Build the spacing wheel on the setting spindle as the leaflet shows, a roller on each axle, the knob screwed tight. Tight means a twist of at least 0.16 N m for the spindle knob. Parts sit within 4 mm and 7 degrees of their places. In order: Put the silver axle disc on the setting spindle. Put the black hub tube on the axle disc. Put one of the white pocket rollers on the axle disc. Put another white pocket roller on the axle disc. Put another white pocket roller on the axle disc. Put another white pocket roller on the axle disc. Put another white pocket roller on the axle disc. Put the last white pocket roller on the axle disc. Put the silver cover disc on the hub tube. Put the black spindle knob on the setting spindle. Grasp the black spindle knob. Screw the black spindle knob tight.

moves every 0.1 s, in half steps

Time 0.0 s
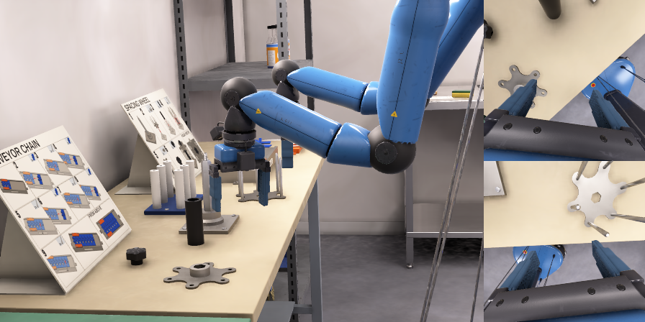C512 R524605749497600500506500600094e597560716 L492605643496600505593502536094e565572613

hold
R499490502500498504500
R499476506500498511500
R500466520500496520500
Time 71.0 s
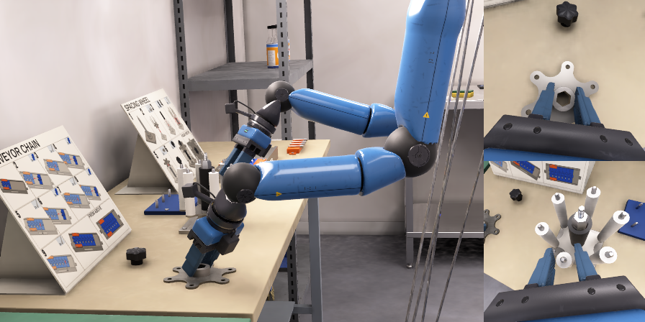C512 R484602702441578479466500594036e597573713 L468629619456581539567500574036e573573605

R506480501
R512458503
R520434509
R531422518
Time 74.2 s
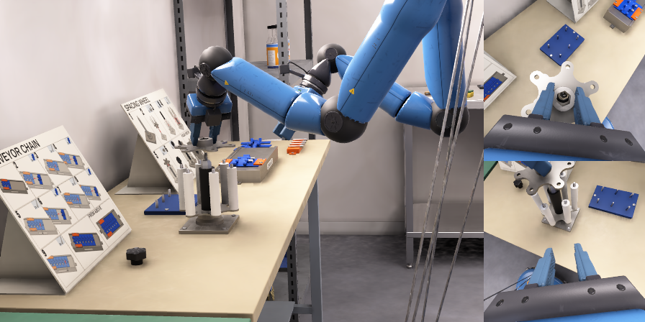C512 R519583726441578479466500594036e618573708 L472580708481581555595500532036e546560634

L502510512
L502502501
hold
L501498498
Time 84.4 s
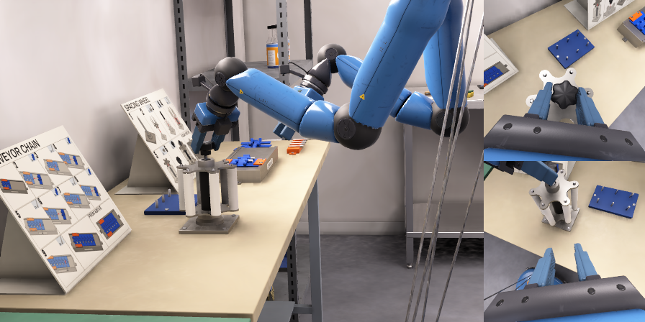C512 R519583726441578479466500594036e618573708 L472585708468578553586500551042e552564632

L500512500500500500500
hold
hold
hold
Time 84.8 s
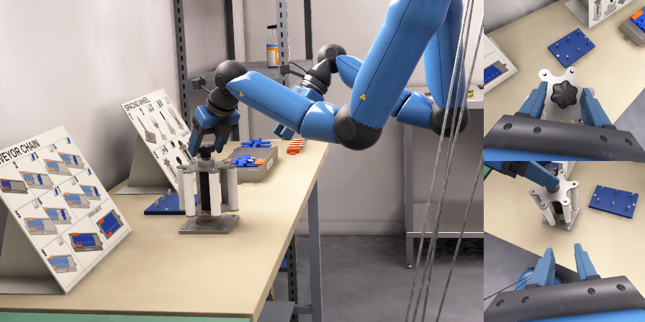C512 R519583726441578479466500594036e618573708 L472586708468578554586500551058e553564631

hold
L500500500498500499500
L500500500493500497500
L500500500486500492500
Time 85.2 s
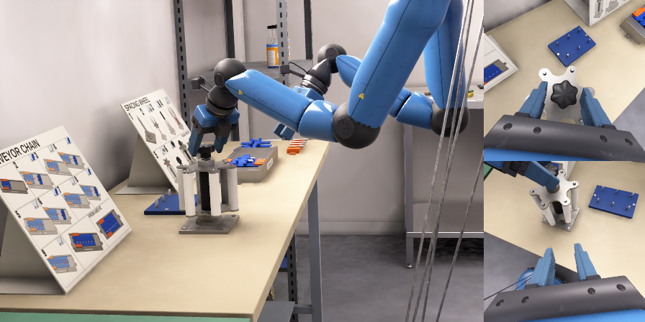C512 R519583726441578479466500594036e618573708 L472586708469581551586500551058e552563632

L500502500480500487500
L503504499472500484500
L503502497469500482500
L501500498469500482500
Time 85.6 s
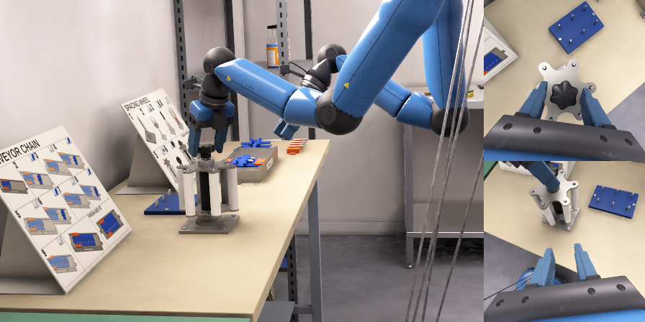C512 R519583726441578479466500594036e618573708 L472587707481593532586500551058e545557640

L501500498469500482500
L503500497469500482500
L502500496469500482500
L501500498470500483500
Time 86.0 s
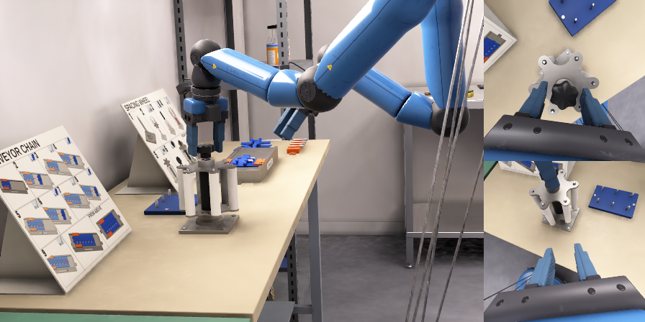C512 R519583726441578479466500594036e618573708 L472587707494599509586500551058e537546649

L501498498478500486500
L503498499486500492500
L501498498493500497500
hold
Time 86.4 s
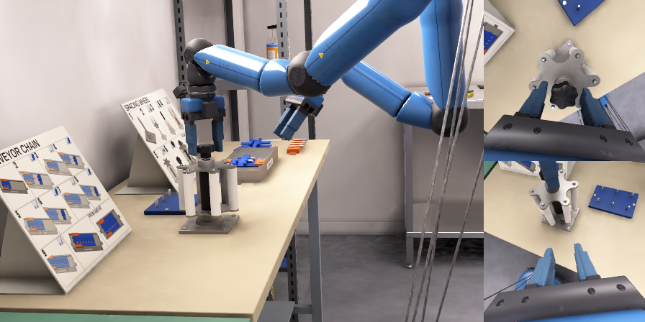C512 R519583726441578479466500594036e618573708 L473587707500600500586500551058e532539654

hold
L501500498500500500472
L500500500
hold
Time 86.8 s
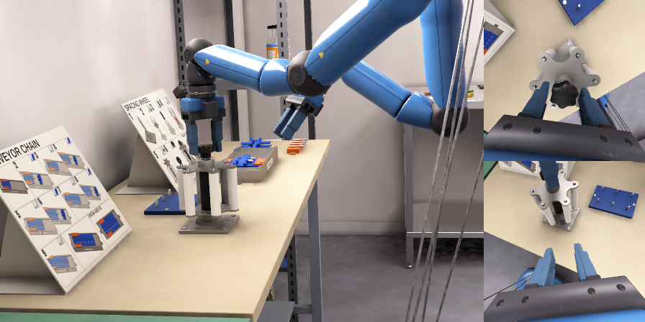C512 R519583726441578479466500594036e618573708 L473587706500600500586500551046e532539654

hold
hold
hold
L502500501500506500500
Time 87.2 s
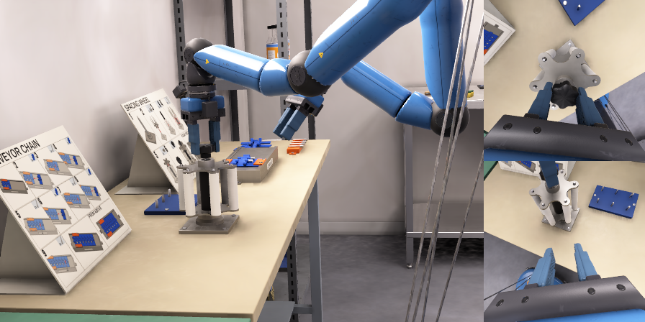C512 R519583726441578479466500594036e618573708 L472587706500600500586500550042e532539654

L502500501500542500500
L502500501501582498500
L502500501501600498500
L502500501500602500500
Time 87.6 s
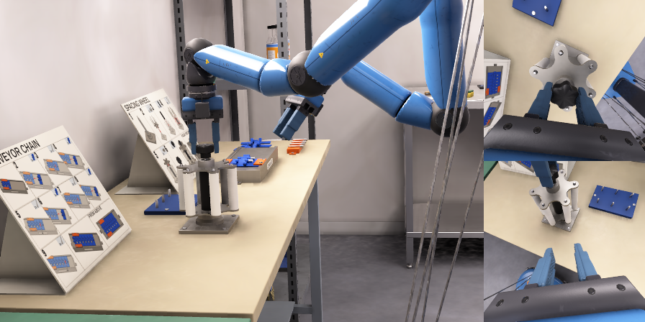C512 R519583726441578479466500594036e618573708 L472587706500600500600500492042e532539654

L502500501501602498500
L502498501501602498500
L502498501501602498500
L502498501501602498500
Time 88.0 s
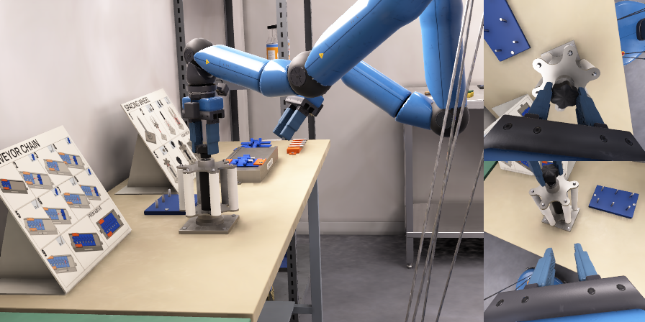C512 R519583726441578479466500594036e618573708 L472587706500600500565500424042e532539654

L502498501500604500500
L502498501500602500500
L502498501499602497500
L502498501498602499500
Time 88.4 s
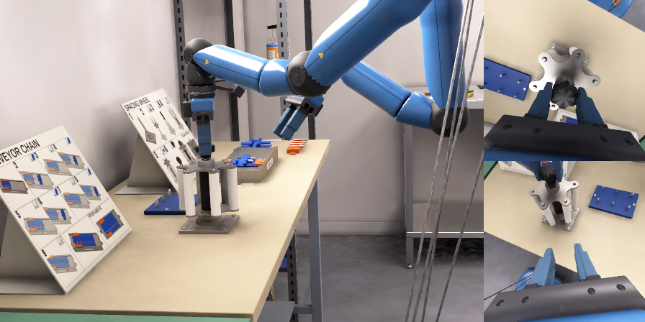C512 R519583726441578479466500594036e618573708 L473587706500600500492500400042e532539654

L502498501500602500500
L502498501500602500500
L502498501500602500500
L502498501500602500500
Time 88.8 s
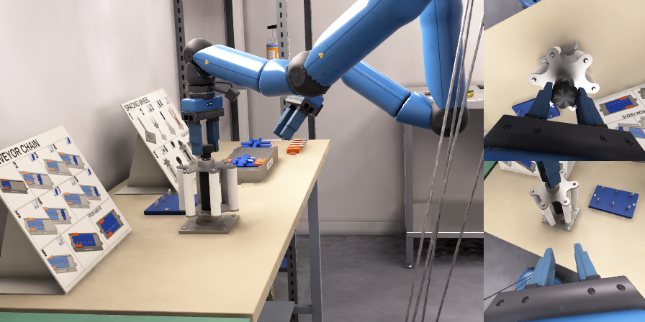C512 R519583726441578479466500594036e618573708 L473587706500600500424500435042e532539654

L502498501500604500500
L502498501500604500500
L502498501500602500500
L502498501500602500500
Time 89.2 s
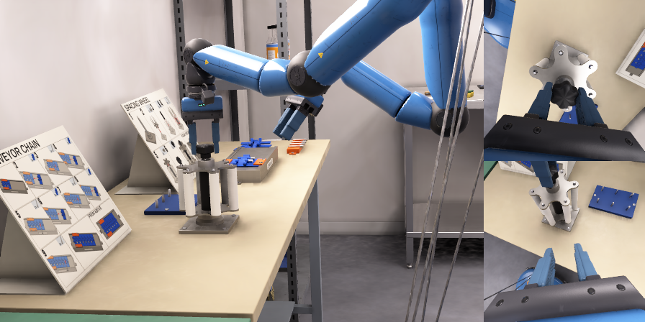C512 R519583726441578479466500594036e618573708 L472587706500600500400500508042e532539654

L502498501500602500500
L502498501500594500500
L502498501500558500500
L502498501500520500500
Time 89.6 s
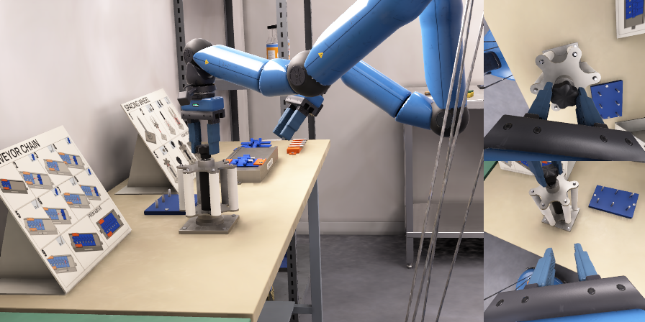C512 R519583726441578479466500594036e618573708 L472587706500600500419500559042e532539654

hold
hold
L502498501500500500511
hold
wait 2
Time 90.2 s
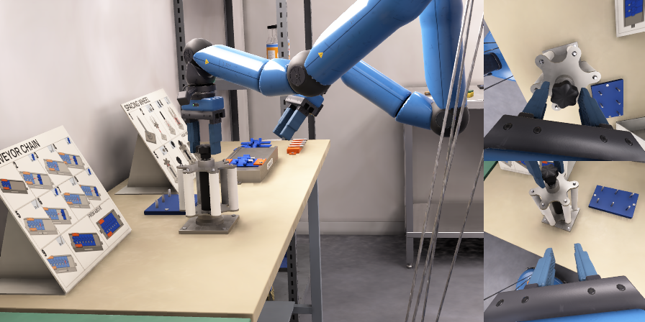C512 R519583726441578479466500594036e618573708 L473587707500600500419500559053e532538654

hold
hold
L499500497500476500500
L499500497500434500500
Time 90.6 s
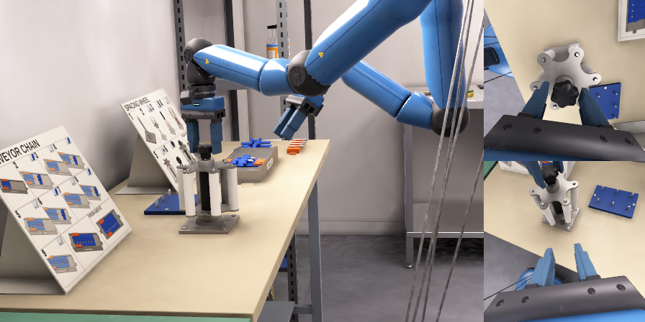C512 R519583726441578479466500594036e618573708 L473587706500600500412500547053e532538654

L500500500500408500500
L502498501500400500500
L502498501500398500500
L500500500500398500500
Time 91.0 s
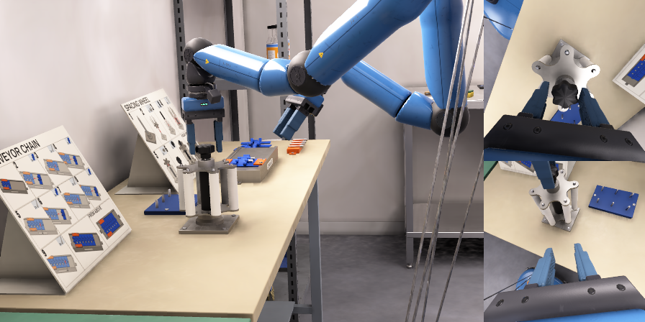C512 R519583726441578479466500594036e618573708 L473587707500600500404500472053e532539654

L500500500500398500500
L500500500500398500500
L500500500500396500500
L500500500500396500500
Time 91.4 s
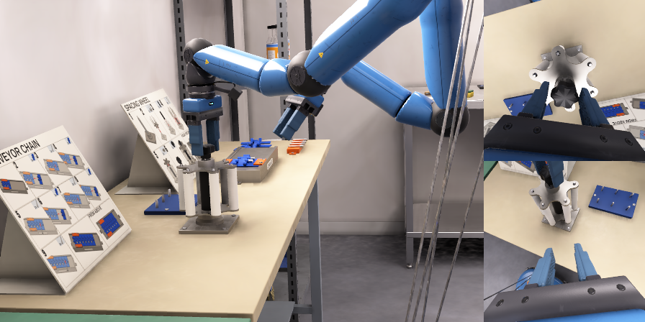C512 R519583726441578479466500594036e618573708 L473587707500600500452500412053e532539654

L501498498500398500500
L501498498500398500500
L500500500500398500500
L500500500500398500500
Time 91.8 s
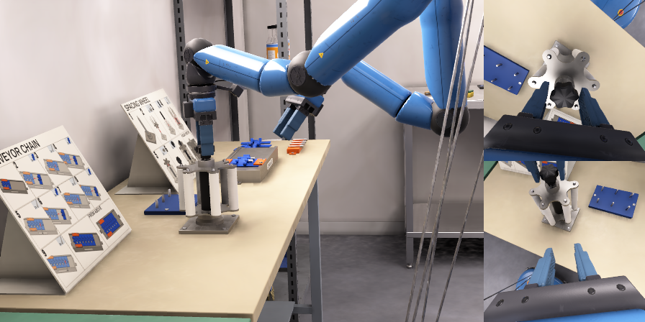C512 R519583726441578479466500594036e618573708 L473587706500600500528500404053e532539654

L500498500500398500500
L500498500500398500500
L500500500500420500500
L500500500500462500500
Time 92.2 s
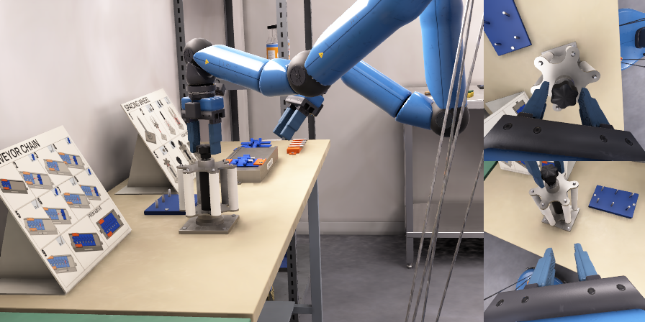C512 R519583726441578479466500594036e618573708 L473587707500600500580500440053e532539654

hold
hold
L502500501500500500477
hold
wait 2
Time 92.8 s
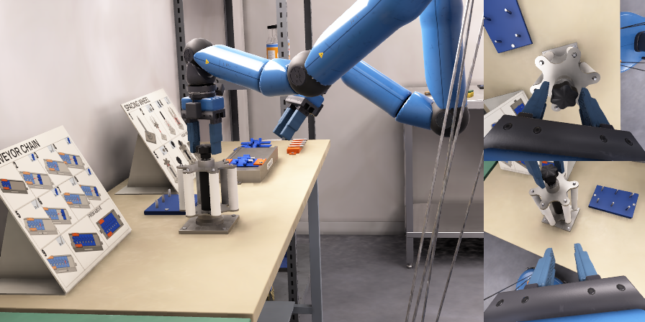C512 R519583726441578479466500594036e618573708 L473587707500600500581500441051e532539654

hold
hold
hold
hold
L501498498500526500500
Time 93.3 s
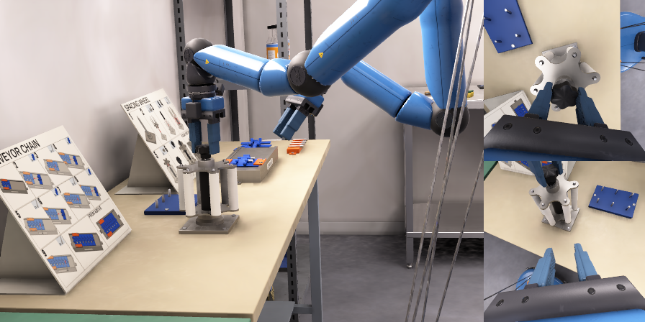C512 R519583726441578479466500594036e618573708 L473587707500600500579500439042e532539654

L501498498500570500500
L501498498500600500500
L500498500500608500500
L500498500500608500500
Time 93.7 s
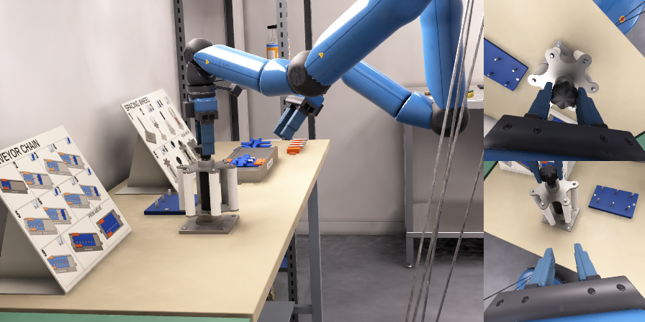C512 R519583726441578479466500594036e618573708 L473587706500600500517500402042e532539654

L500498500500610500500
L500498500500610500500
L500498500500608500500
L499498502500610500500
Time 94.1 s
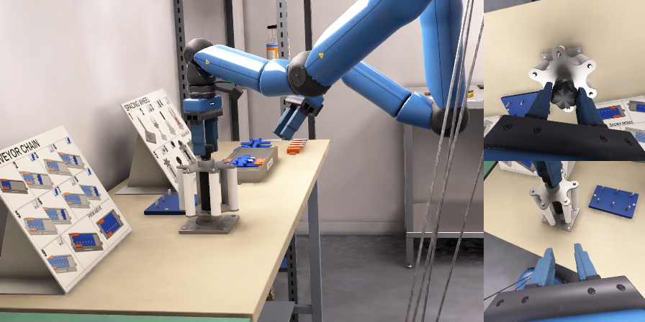C512 R519583726441578479466500594036e618573708 L473587706500600500438500421042e532539654

L499498502500610500500
L499498502500608500500
L499498502500610500500
L501498503500610500500
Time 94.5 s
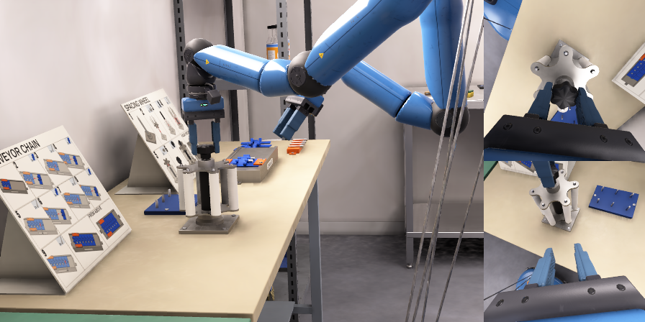C512 R519583726441578479466500594036e618573708 L473587706500600500400500493042e532539654

L501498503500610500500
L501498503501610498500
L501498503500610500500
L503498503500610500500
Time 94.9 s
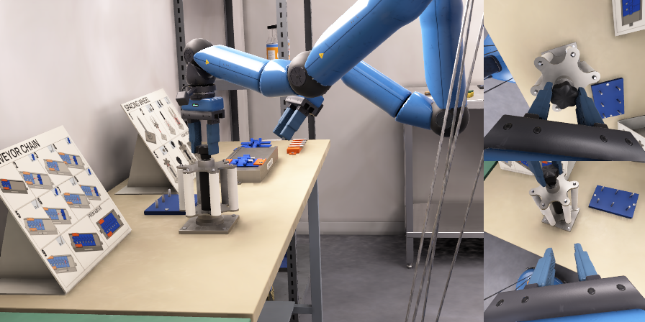C512 R519583726441578479466500594036e618573708 L472587706499600500428500570042e532539654

L504498502498610499500
L504498502498610499500
L504498502498610499500
L504498502498584499500
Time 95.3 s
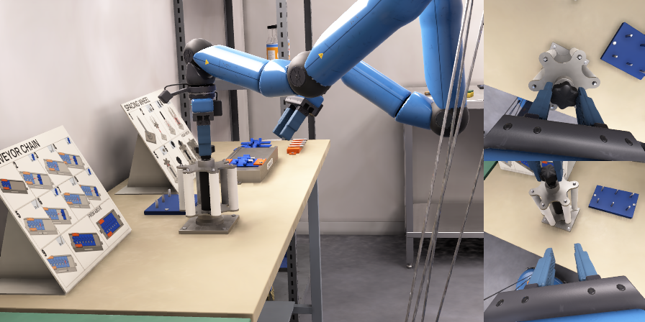C512 R519583726441578479466500594036e618573708 L472587706500600500501500600042e532539654

L504498500498540499500
hold
hold
L504498500498500499511
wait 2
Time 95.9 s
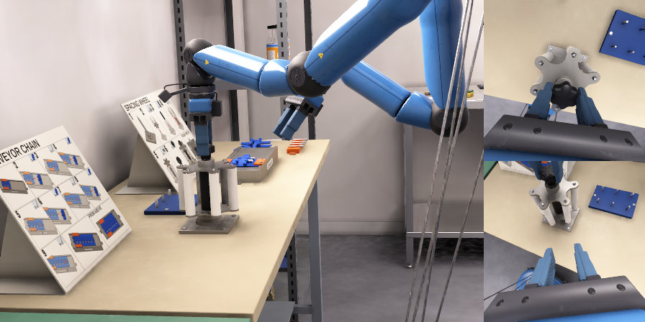C512 R519583726441578479466500594036e618573708 L472587706500600500512500599042e532539654

hold
hold
L502498501500498500500
L500500500500490500500
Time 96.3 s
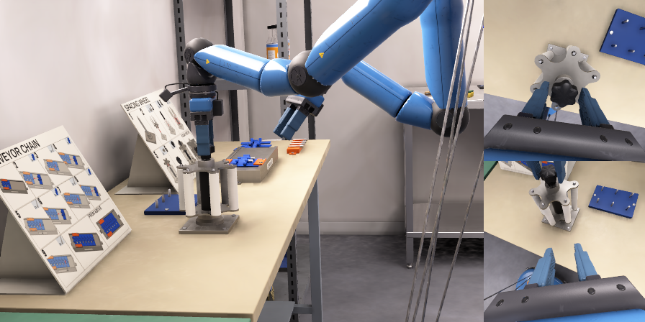C512 R519583726441578479466500594036e618573708 L473587707500600500511500599053e532539654

L498500499500454500500
L498500499500412500500
L501500498500394500500
L503498499500392500500
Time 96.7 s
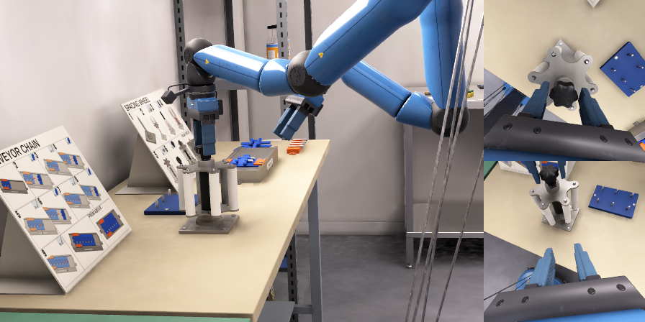C512 R519583726441578479466500594036e618573708 L472587707500600500457500590053e532539654

L502498501500390500500
L500500500500390500500
L500500500500390500500
L500500500500390500500
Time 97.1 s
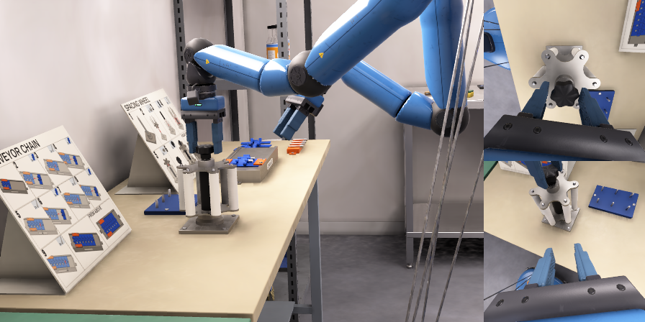C512 R519583726441578479466500594036e618573708 L473587707500600500404500528053e532539654

L500500500500392500500
L501498498500392500500
L501498498500390500500
L500500500500390500500
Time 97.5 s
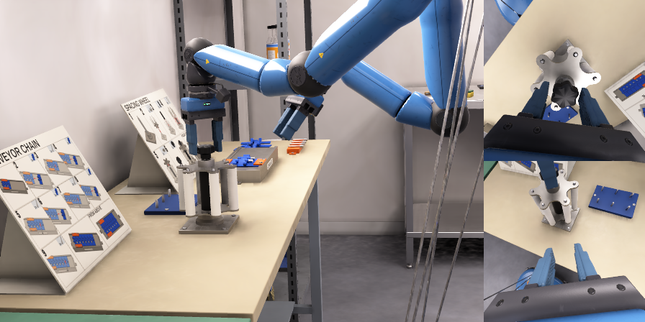C512 R519583726441578479466500594036e618573708 L473587706500600500415500447053e532539654

L500500500500392500500
L500498500500392500500
L500500500500390500500
L500500500500390500500
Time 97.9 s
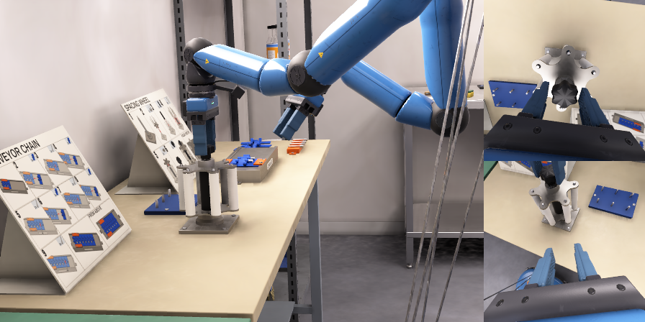C512 R519583726441578479466500594036e618573708 L473587707500600500482500402053e532538654

L502500501500392500500
L502498501500390500500
L501500498502390501500
L501500498502398501500
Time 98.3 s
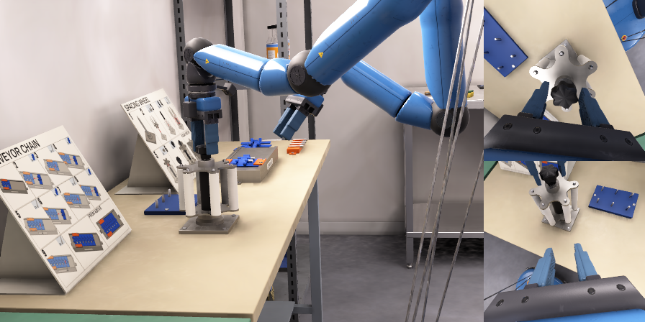C512 R519583726441578479466500594036e618573708 L473587707500600500561500421053e532539654

L500500500500438500500
L499498502500480500500
hold
L500500500500500500477
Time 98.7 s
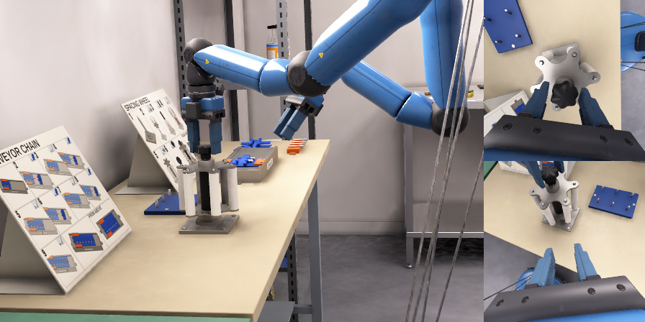C512 R519583726441578479466500594036e618573708 L473587707500600500581500441053e532539654

hold
L501498498
hold
hold
hold
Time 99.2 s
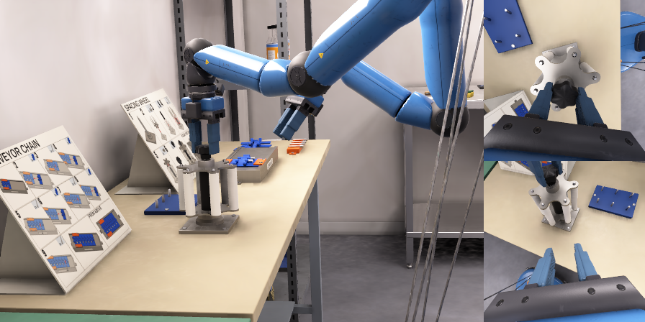C512 R519583726441578479466500594036e618573708 L473587707500600500581500441042e532539654

L500498500500508500500
L500498500500546500500
L500498500500588500500
L500498500500606500500
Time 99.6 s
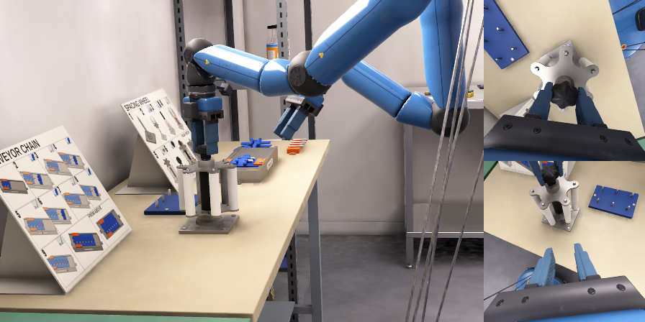C512 R519583726441578479466500594036e618573708 L473587707500600500556500417042e532539654

L500498500500608500500
L500498500500610500500
L500498500500610500500
L500498500500610500500
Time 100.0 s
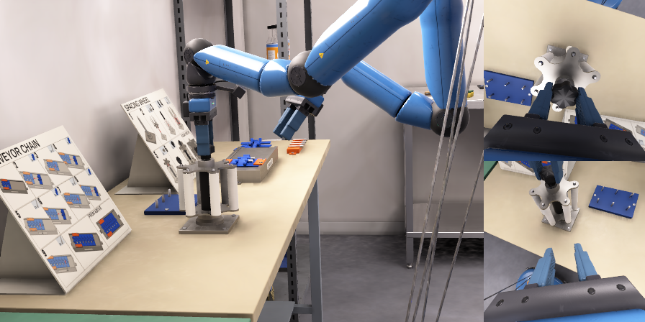C512 R519583726441578479466500594036e618573708 L473587706500600500476500403042e532539654

L500498500500610500500
L500498500500610500500
L499498502500610500500
L499498502500608500500
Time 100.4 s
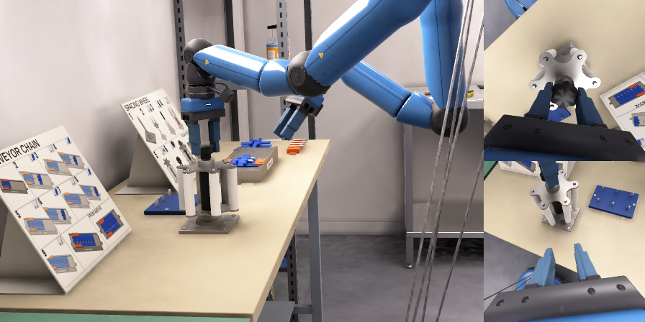C512 R519583726441578479466500594036e618573708 L473587706500600500412500453042e532539654

L501498503500610500500
L501498503500610500500
L501498503500610500500
L502498501500610500500
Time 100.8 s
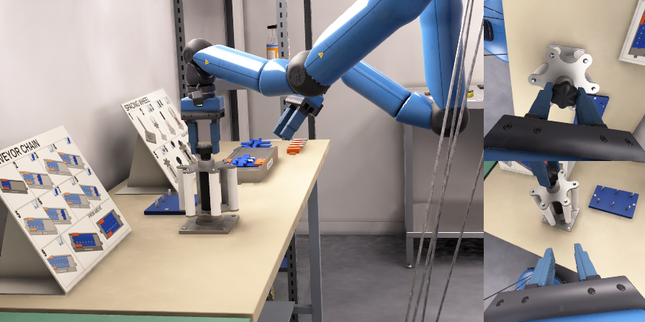C512 R519583726441578479466500594036e618573708 L472587706500600500406500534042e532539654

L502498501500610500500
L502498501500608500500
L504498502500610500500
L504496502500610500500
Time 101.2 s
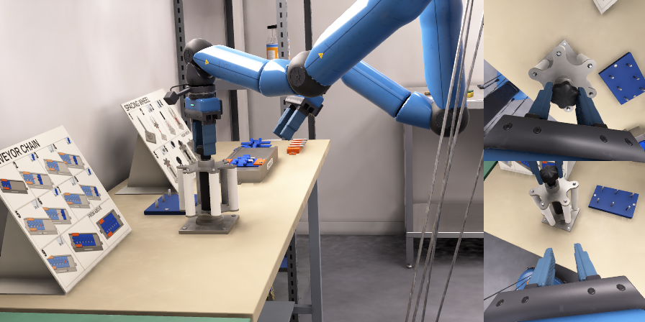C512 R519583726441578479466500594036e618573708 L472587706500600500463500593042e532539654

L504496502500602500500
L504496502500562500500
L504496502500522500500
hold
